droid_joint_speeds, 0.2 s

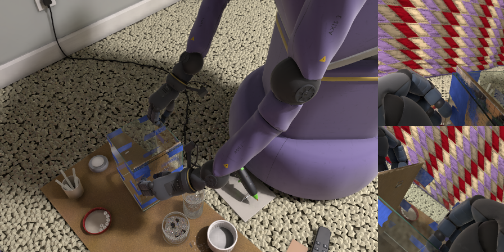R joints 53 -18 -81 25 -45 -19 91, 533 130 244, 16 11 -98, 79 58 19, 0, tips 16 32 104, 26 44 105, 7 44 105. L joints 31 8 8 32 -38 27 92, 551 308 201, 46 -56 -69, -79 -61 -3, 17, tips 17 -24 105, 26 -57 107, 7 -57 107. Torso joints 17. Camera 457 747 942, -1 -65 -76, -100 2 0

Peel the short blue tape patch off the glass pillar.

[0.00, 0.00, 0.00, 0.00, 0.00, 0.00, 0.00, 1.00, 0.000, 0.000, 0.000, 0.000, 0.000, 0.000, 0.000, 0.000, 0.000, -0.08, 0.00, -0.01, 0.10, 0.00, -0.02, 0.03, 0.81, 0.000, 0.000, 0.000, 0.000, 0.000, 0.000, 0.000, 0.000, 0.000, 0.000]
